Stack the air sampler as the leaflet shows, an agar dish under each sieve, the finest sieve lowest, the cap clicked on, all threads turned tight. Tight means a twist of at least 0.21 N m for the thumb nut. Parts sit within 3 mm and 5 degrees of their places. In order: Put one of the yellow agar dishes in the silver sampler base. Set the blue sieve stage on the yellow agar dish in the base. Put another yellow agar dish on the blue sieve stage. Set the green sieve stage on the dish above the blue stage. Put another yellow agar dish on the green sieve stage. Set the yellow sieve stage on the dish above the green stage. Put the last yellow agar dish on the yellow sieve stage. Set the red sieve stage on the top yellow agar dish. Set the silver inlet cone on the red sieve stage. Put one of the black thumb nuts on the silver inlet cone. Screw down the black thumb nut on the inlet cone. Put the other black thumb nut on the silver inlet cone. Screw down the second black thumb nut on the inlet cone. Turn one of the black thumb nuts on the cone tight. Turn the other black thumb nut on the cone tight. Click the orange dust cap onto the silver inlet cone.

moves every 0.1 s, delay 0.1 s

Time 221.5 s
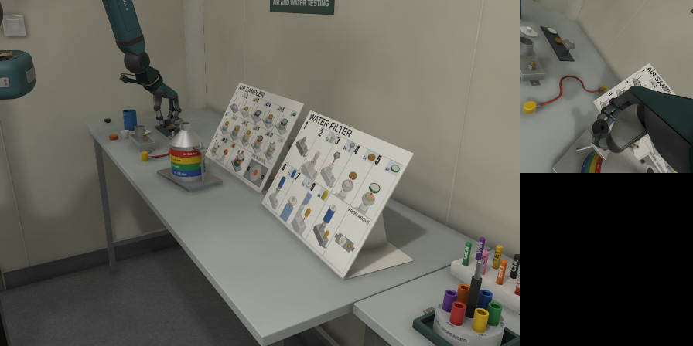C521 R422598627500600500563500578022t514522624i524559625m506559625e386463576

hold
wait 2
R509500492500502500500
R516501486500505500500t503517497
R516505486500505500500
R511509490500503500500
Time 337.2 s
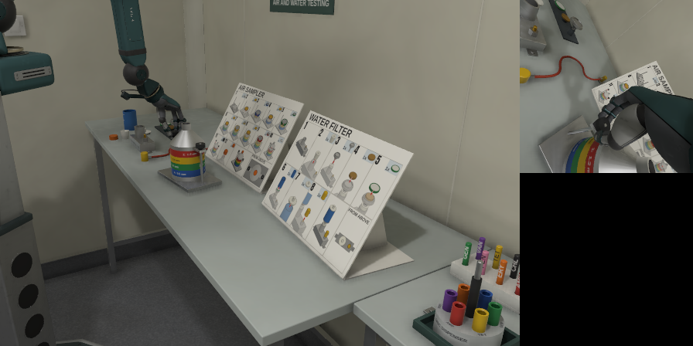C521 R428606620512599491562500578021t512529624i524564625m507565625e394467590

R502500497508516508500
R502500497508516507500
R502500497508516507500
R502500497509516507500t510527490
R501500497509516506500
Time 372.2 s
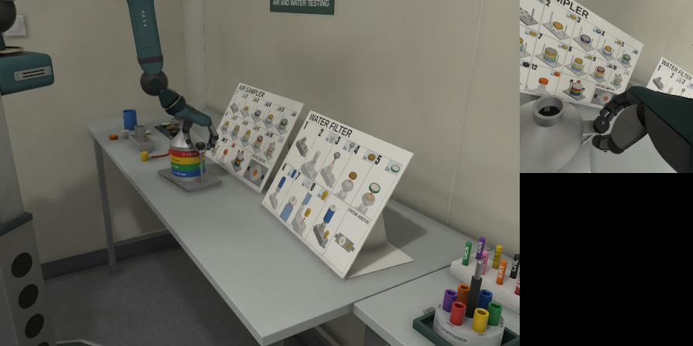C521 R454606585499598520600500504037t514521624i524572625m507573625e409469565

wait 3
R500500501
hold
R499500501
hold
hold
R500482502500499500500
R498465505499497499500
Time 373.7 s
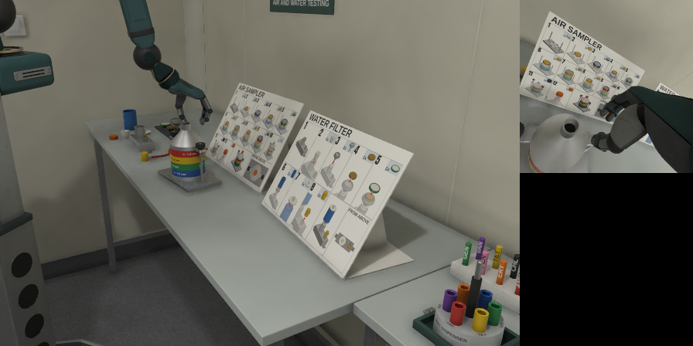C521 R446587597500599514597496525036t515521624i524572625m507573625e394451569

R465492539496482497500
R463497538496482497500
R463499537497482496500
R463499537497481496500
R463500537497481496500
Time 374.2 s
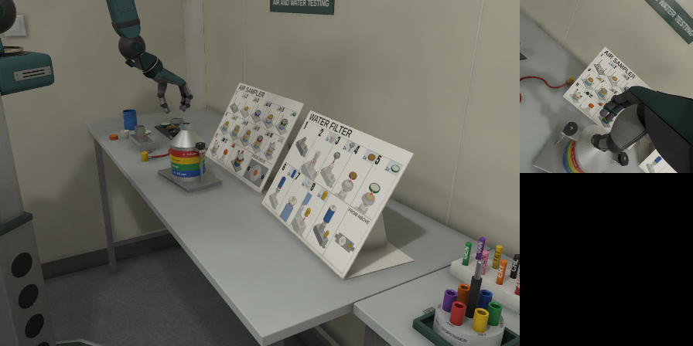C521 R428584615504600507583493556036t515521624i524572625m507573625e385448580

R465500538497482496500
R466501539497482496500
R467500540498482496500
R468500542498482496500
R469500544498482495500
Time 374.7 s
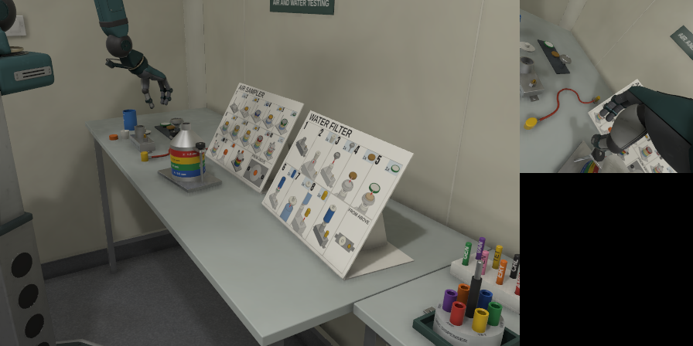C521 R411583635510599504559491580036t515521624i524572625m507573625e375449590

R469500545498481495500
R469500546498482495500
R468500547499482494500
R468500548499482494500
R469500548499483494500
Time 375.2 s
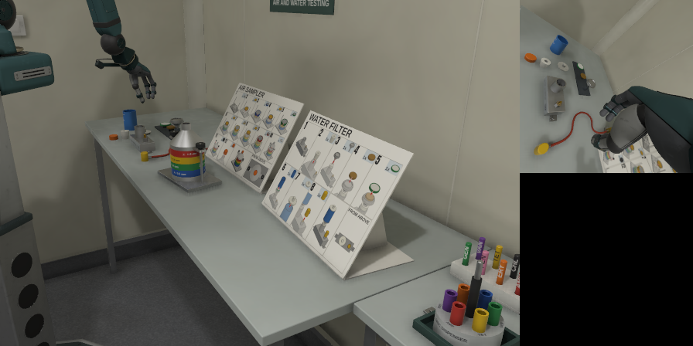C521 R396583658519598505527490596036t515521624i524572625m507573625e366452600

R469500548499484494500
R468501547500484494500
R467502546500484494500
R466503545500484494500
R465506543500485494500
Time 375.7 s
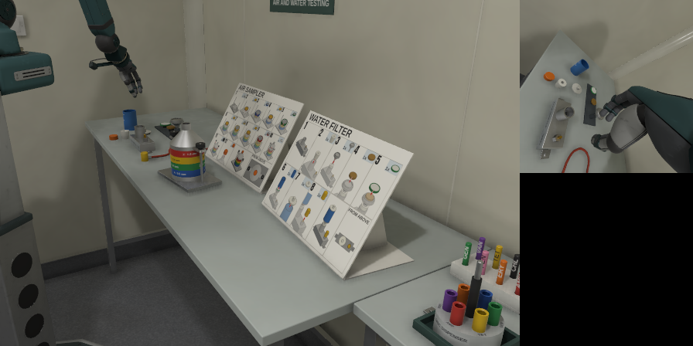C521 R380584683528595510497491600036t515521624i524572625m507573625e357459609

R463510541500485494500
R462514538501485494500
R462518536501486493500
R463524533501486493500
R464530530501487493500
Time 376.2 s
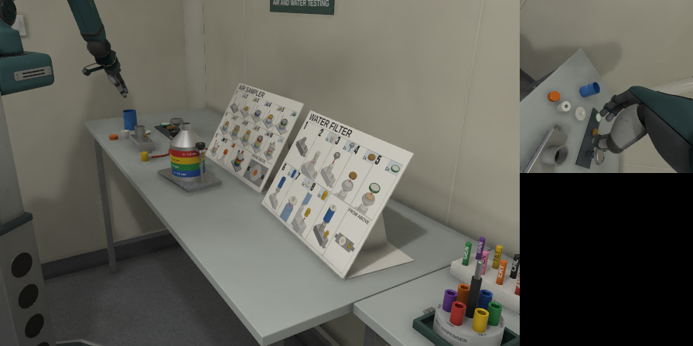C521 R362591704536591518469494595036t515521624i524572625m507573625e347473619

R467536525502488494500
R471541521502489494500
R476546516502489493500
R481549512502490493500
R486547507502492494500
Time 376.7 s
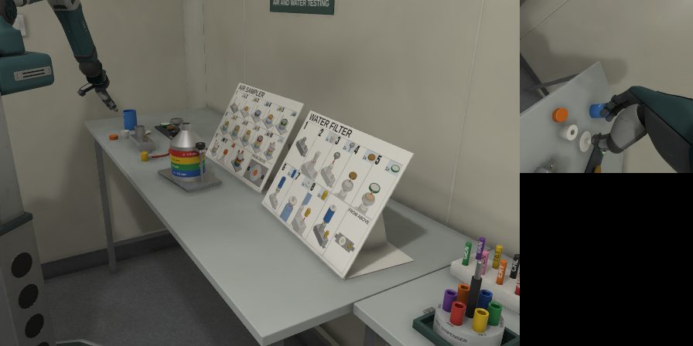C521 R347612717542586528449497586036t515521624i524572625m507573625e340497627

R491543504501494495500
R495536501501496496500
R498528500501497497500
R499516500501498498500
hold
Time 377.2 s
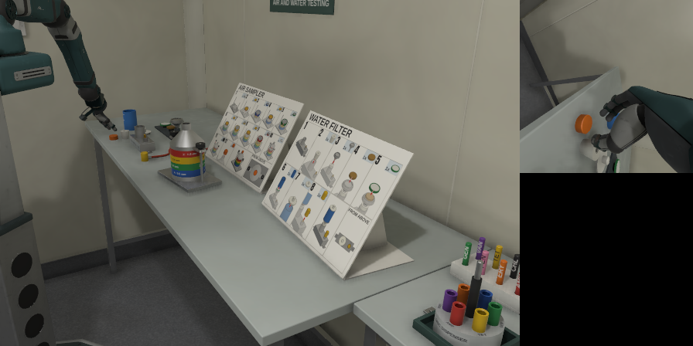C521 R344631719546582533441501581036t515521624i524572625m507573625e339515627

hold
hold
Rt501499501i500502501m500499500
Rt500492502i498510502m499492496
Rt500480501i496522501m498478479
Rt500473499i494526499m499473459
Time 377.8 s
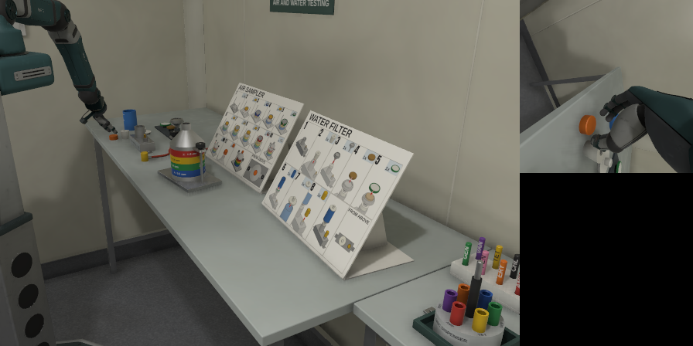C521 R344631719546582534441500580042t515516625i523579627m506567622e339515627

Rt500475497i494522496m501482460
Ri495512497
Rm501500489
Rm500500495
Rt501499500m500500497
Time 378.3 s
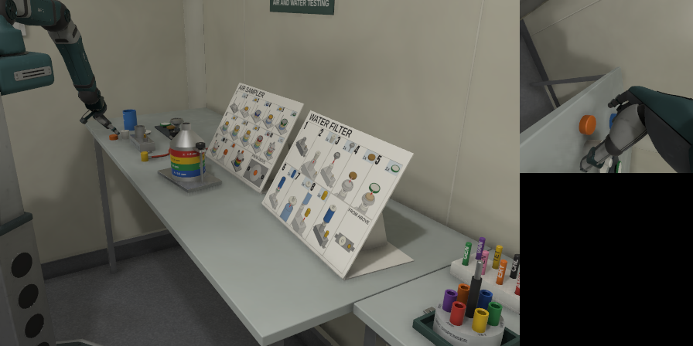C521 R344631719546582534441500581072t515488623i516606624m506544576e339515627

hold
hold
R501508499t500512502i500487502
R502515499i500483502
R502517499t500513501i500485501
R500513499t500510500i500489500
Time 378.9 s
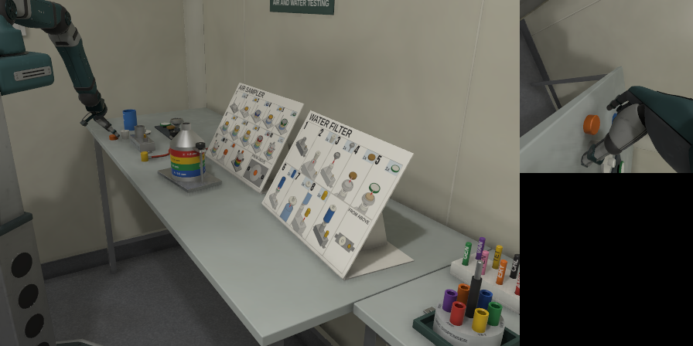C521 R345635718546582534441501581054t515498625i515591626m506544575e339520627

R500508499t500509500i500496500
Rt500509500i500496500
Rt500503500i500497500
Rt500502500i500496500
Rt500502500i500496500
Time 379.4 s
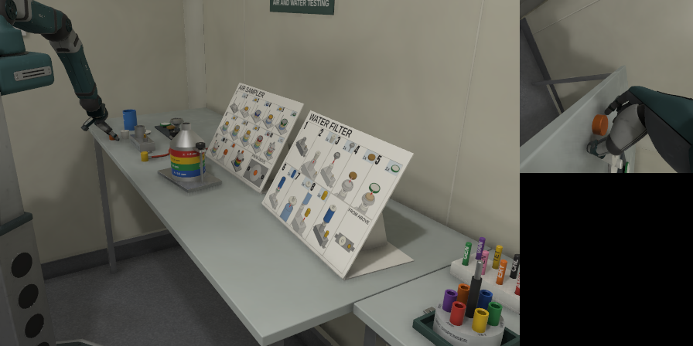C521 R345638718546582534441500581039t516510625i515583626m506544575e339522626

Ri500496500
Rt500503500i500495500
R500500500i500495500
Rt500503500i500495500
Rt500503500i500494500
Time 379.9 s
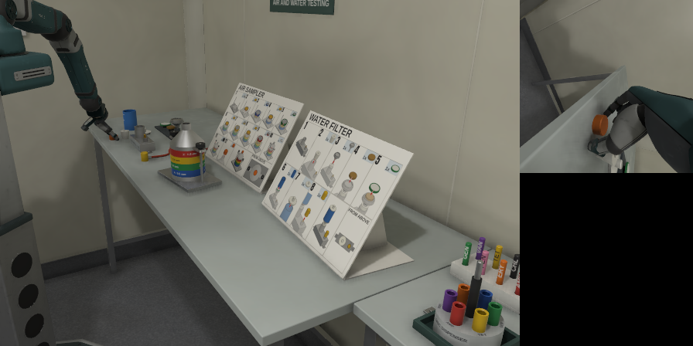C521 R345638718546582534441500581032t515513625i516576626m506544575e339522626

Rt500504500i500494500
Rt500505500i500494500
Rt500505500i500494500
Rt500505500i500494500
Rt500506500i500494500
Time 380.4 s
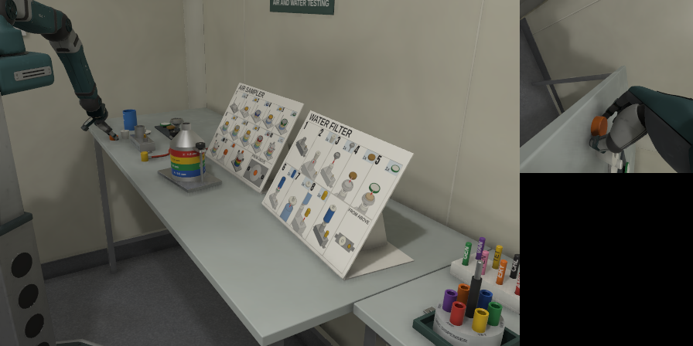C521 R345638718546582534441500581022t516519625i516568626m506543574e339522626

Rt500505499i500495499
Rt500513497i501488496m500500497
Rt501519495i503481493
Rt501521495i503480493m500500497
Rt502522495m500500497
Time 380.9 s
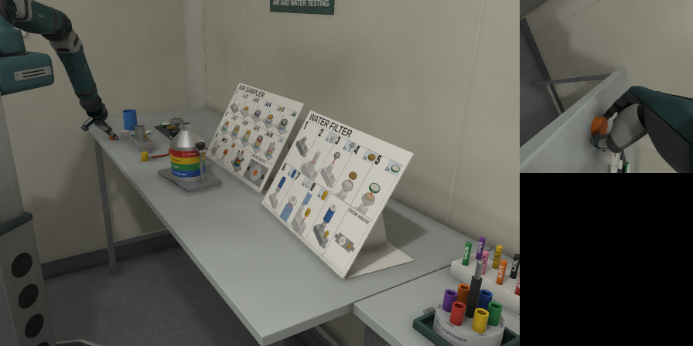C521 R345638718546582534441500581019t515521624i516565625m506544572e339522626

Ri503480494m500500497
Rm500500497
Rm500500497
hold
R500499500t502518496i501483494m500500497
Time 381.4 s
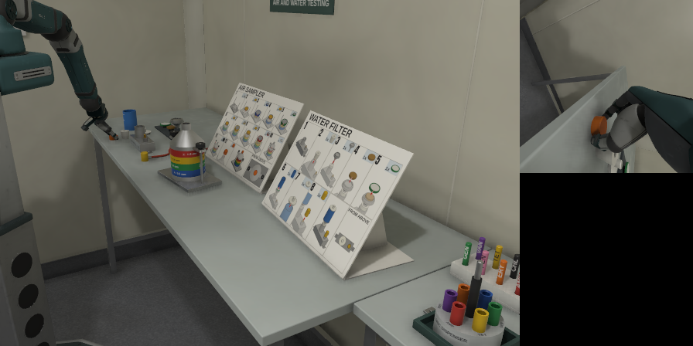C521 R345638718546582534441500581018t515521624i517565626m506544567e339522626

R500489500t501512498i500488497m500500497
R501478499t501510498i500490497m500500497
R505466497500501500500m500501498
R510459492500502500500
R518458484500503500500t502513498i502488497m500501499
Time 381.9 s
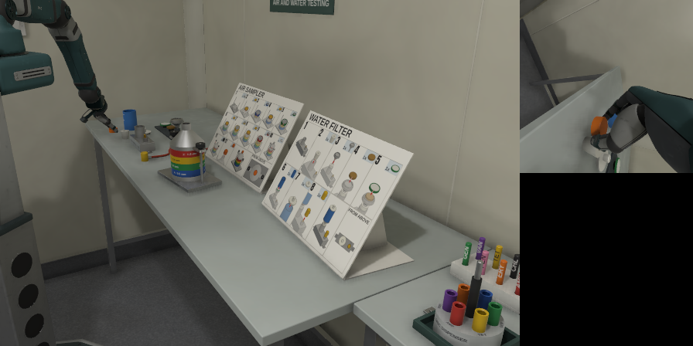C521 R346625717547582534442500581020t515520624i515565626m506545563e340507627

R526462477500505500500t502515497i502486496
R533468471500506500500t502517496i503485495
R535474466499507500500t501519496i503483495
R536479463499507500500t501521495i503481493
R536482461499507500500i503480493
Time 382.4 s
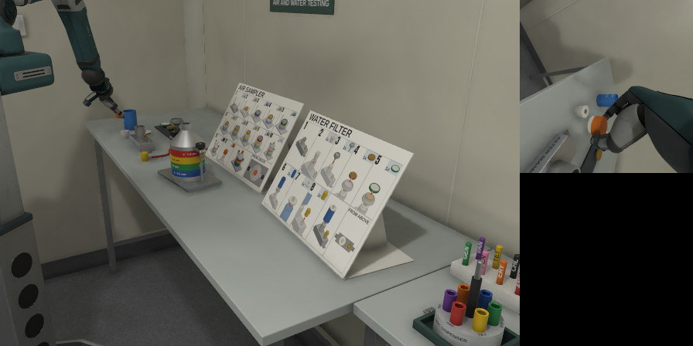C521 R362609701550582529450500587019t515521624i515565625m506545563e348485623

R536485459500507500500t502521495
R535488457500508500500
R533490456499508500500
R531491455499508500500
R531491453500508500500
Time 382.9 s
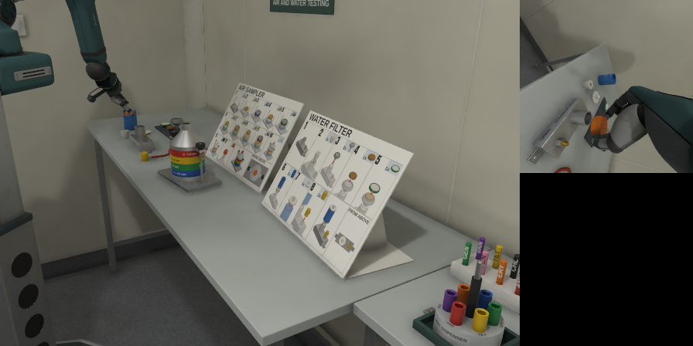C521 R378602678553582522462500593019t515521624i516565625m506545563e357472617

R530491453500509500500
R530491453500509500500
R529491454499509499500
R530490454499510499500
R531489455500511500500
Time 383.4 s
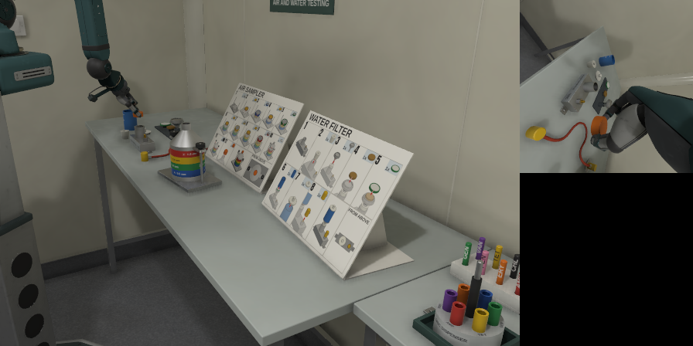C521 R392597653556582513478500598019t515521624i516565625m506545563e368464609

R532488455500511500500
R534487457499512500500
R536487459499512500500
R538487461500513499500
R541487464500513499500
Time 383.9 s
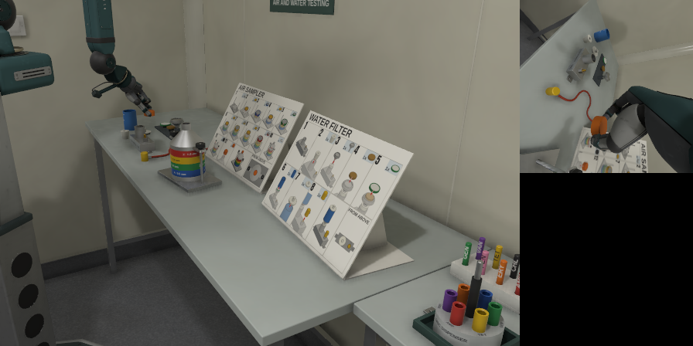C521 R409590631557582500500500600019t515521624i516565625m506545563e378457597

R544487466499513500500
R545486467499513500500
R544487467500513500500
R540490467500512500500
R535494469500511499500
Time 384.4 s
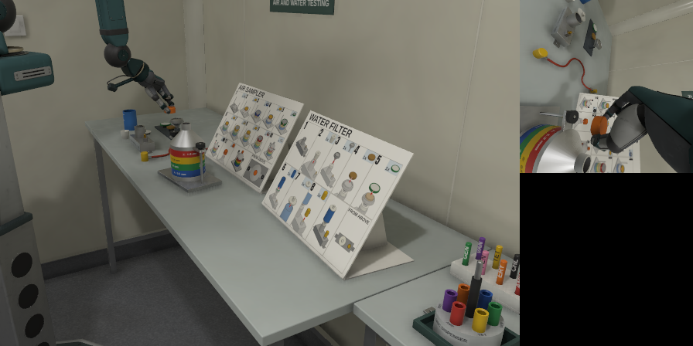C521 R431584614556582487523500597019t515521624i516565625m506545563e386452583

R528501473500509500500
R521507479500507500500
R513511487
R506512493500502499500
R502510497
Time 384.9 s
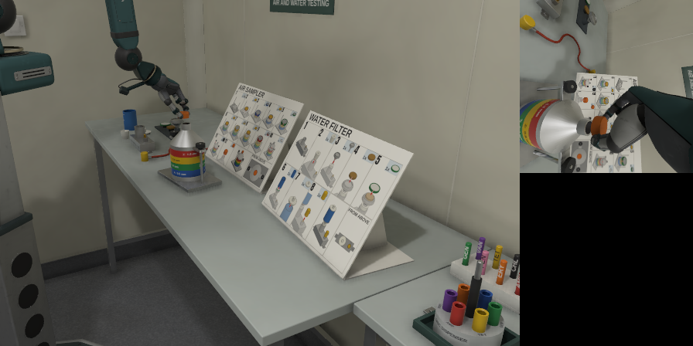C521 R440587605554582481534500594019t515521624i516565625m506545563e393455579

R501507499
hold
R500501500
hold
hold
R500500500
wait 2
R501500500
R503501500
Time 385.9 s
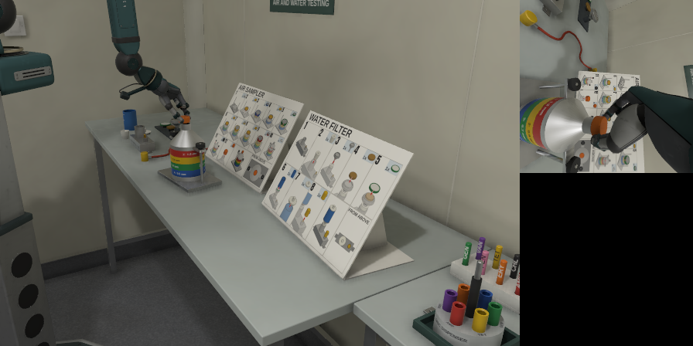C521 R440589604554582481534500594019t515521624i516565625m506545563e394457579

R503502501
R502503501
R501502500t503521495
hold
hold
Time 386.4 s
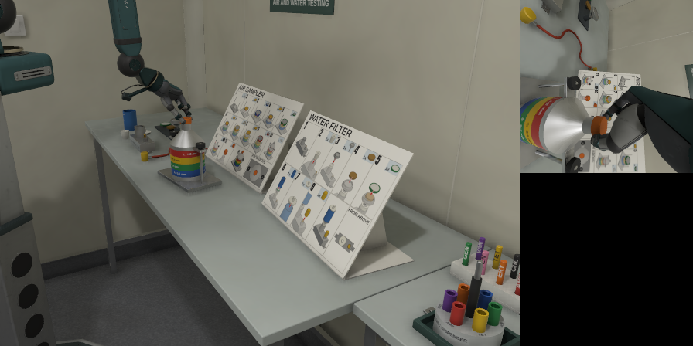C521 R441590605554582481534500594019t516521624i516565625m506545563e395458579

hold
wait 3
R500501500
R500503500
R500504500
R500505500
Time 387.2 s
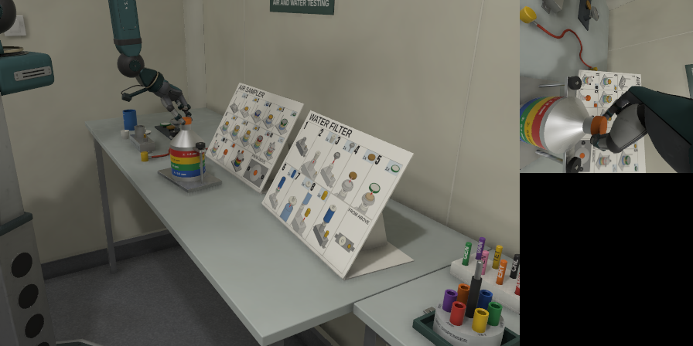C521 R441591604554582481534500594019t516521624i516565625m506545563e396459580

R500505500
R500504500
R500504500
R500504500
hold
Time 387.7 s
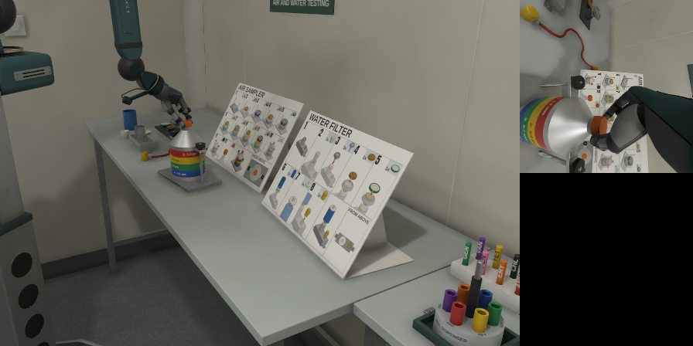C521 R441594604554582481534500594019t516521624i516565625m506545563e397461581

hold
hold
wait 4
R500503500
R500506500
R500507500
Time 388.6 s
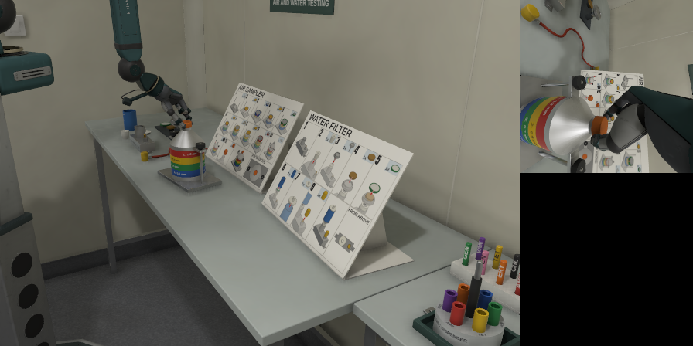C521 R441594604555582481534499594019t515521624i516565625m506545563e397462581

R500507500
R500507500
hold
hold
hold
R499500500
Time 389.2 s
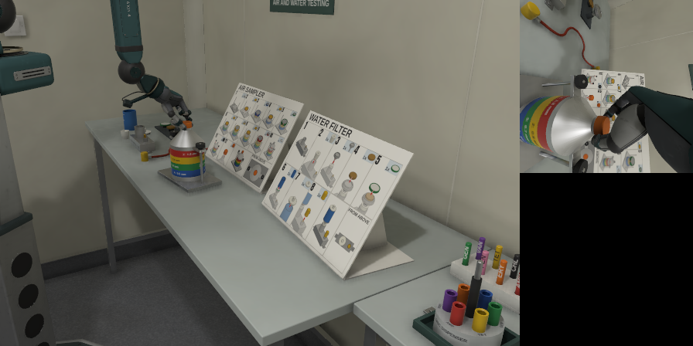C521 R442595604555581481534499594019t514521624i516564625m506545563e398463581

R499496500
R499495501
R499494500
R499494500500500500500
hold
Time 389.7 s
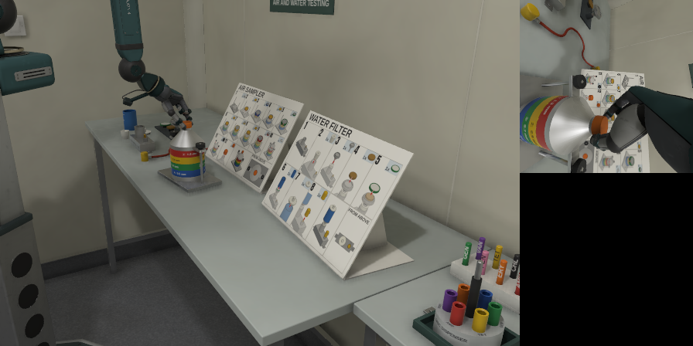C521 R442594604554582480534500594019t516521624i516564625m506545563e397461580

hold
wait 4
R498498500
R498499500t501517497i501486496
Rt501506499i501495499
R499498500t501499500i501501500
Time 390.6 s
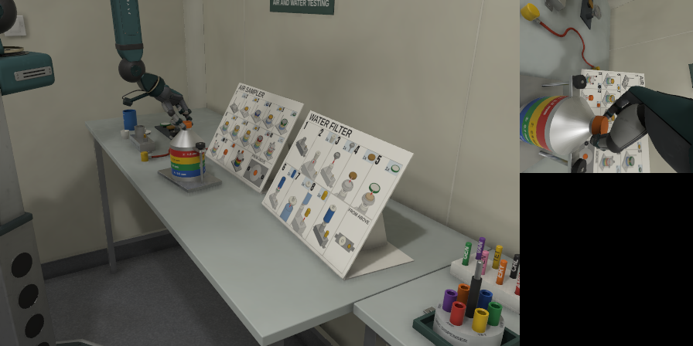C521 R442594604554582480534500594019t516521625i515565625m506545563e397461581

Rt501497500i501503500
Rt501495500i500504500
Rt500485499i500520499m500499505
Rt499485500i499521500m500499506
Rt499492500i499515500m500500506
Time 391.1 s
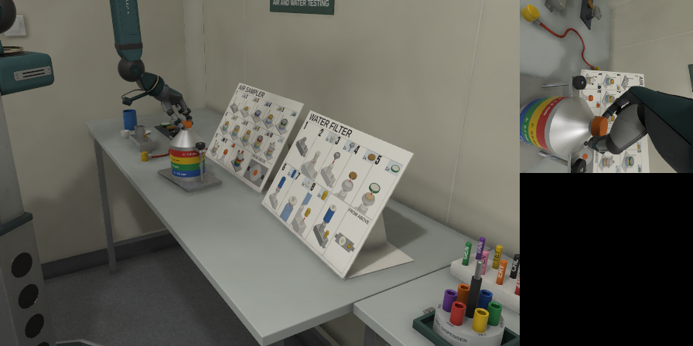C521 R441594604554582481534500594037t516510624i516578626m506544565e397461581

Rm500500506
Rm500500505
Rm500499504
hold
Rm500500501
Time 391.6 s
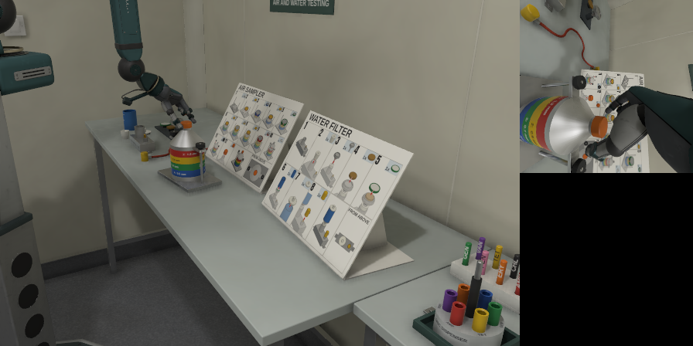C521 R441594604554582480534500594046t515505625i515588626m506543574e397461581

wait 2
R500486500
R500471500t500494500i500507500
R499461500
R499457500t500494500i500506500
R500459500t500491499i500508499
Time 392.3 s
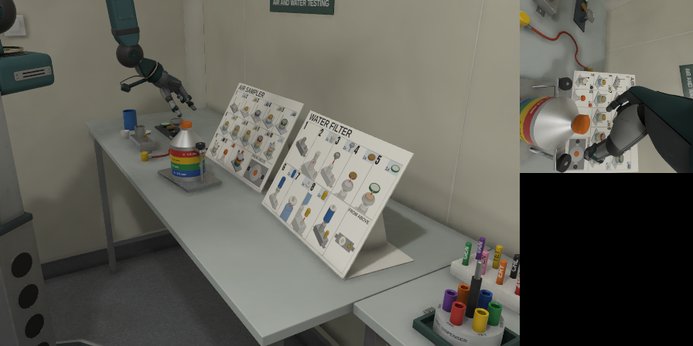C521 R441579605554582481534500594055t515499625i515595626m506544574e388448575

R501463500t500493500
R501469499t500491498i500508498
R501474499
R500485500
R500495500t500498500
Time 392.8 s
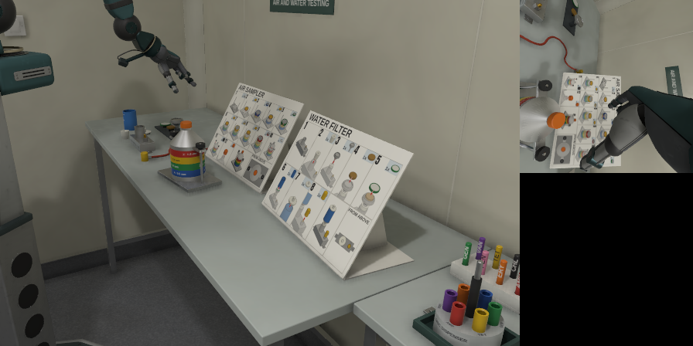C521 R441564604554582481534500594071t515489623i515605624m506544574e377438568

hold
hold
hold
hold
hold
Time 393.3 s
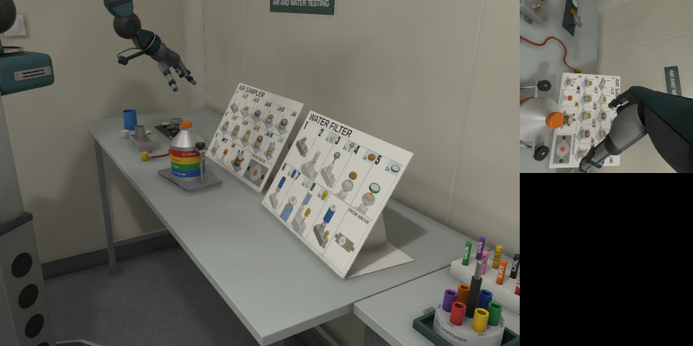C521 R441564604554582481534500594072t515488623i515605624m506544574e377437568

hold
hold
hold
hold
hold
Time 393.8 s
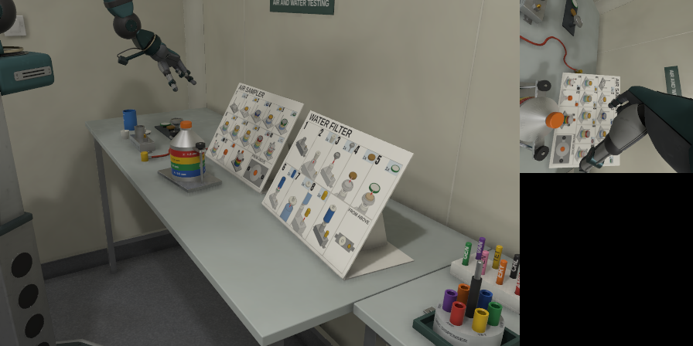C521 R441564604554582481534500594072t515488623i515605624m506544574e377438568

hold
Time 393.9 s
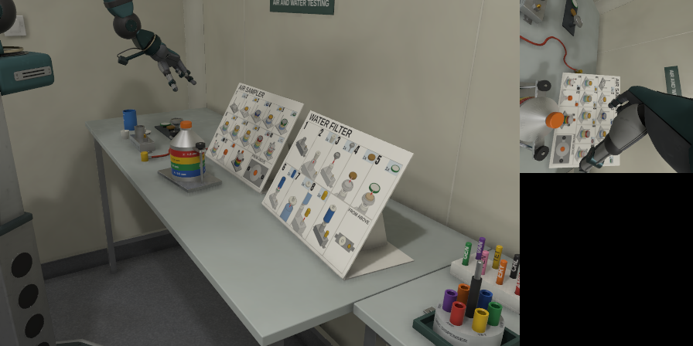C521 R441564604554582481534500594072t515488623i515605624m506544574e377438568

hold
hold
hold
hold
hold
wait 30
done
